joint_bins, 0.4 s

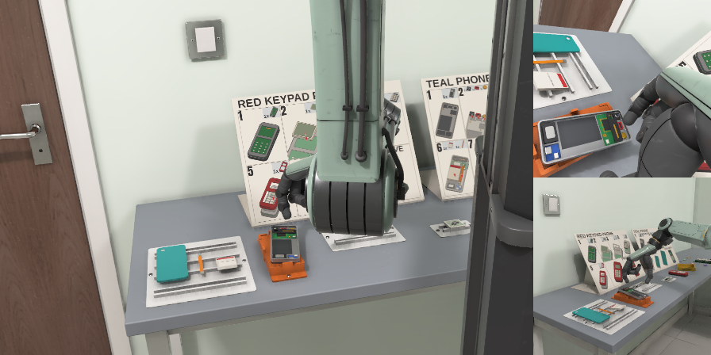R joints 90 -2 98 38 -82 -60, 222 -385 872, 10 9 -99, 88 -47 5, 43, tips 19 13 144, 19 99 145, 8 52 90, -13 48 79. Torso joints 790. Base. Camera 8 562 1350, 27 -89 -37, -96 -26 -6

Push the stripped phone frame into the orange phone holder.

123 143 110 139 103 82 96 128 128 128 128 128 128 128 128 128 128 128 128 128 128 128 128
